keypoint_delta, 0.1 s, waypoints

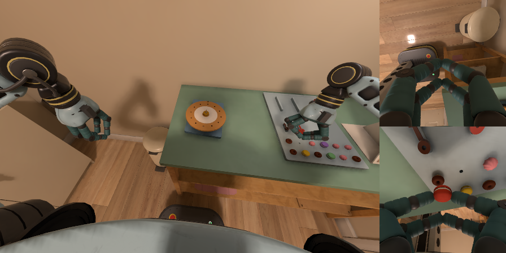R 403 401 251, -18 92 -34, 88 0 -48, 19, tips 19 -18 109, 19 18 109, -19 6 108, -19 -6 108. L -286 333 229, 1 100 0, 28 -1 96, 0, tips 18 5 130, 19 -8 130, -19 -8 130, -19 5 130. Base. Camera 460, 0 80 61, 100 0 0

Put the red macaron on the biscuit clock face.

R440489530551499471531499506t500502499i500496498m500498499r500502499 L500500500t500498499i500503499m500504498r500496499 B500500499
